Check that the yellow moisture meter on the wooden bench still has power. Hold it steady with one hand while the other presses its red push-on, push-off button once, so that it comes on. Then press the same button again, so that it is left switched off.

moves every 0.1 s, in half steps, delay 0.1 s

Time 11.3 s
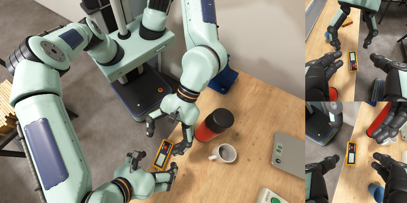C564 R495631254542584535587475457096t500440677i515558679m485558679e427561309 L502620272465577447413494550079t500551677i515450678m485449679e519540393

done
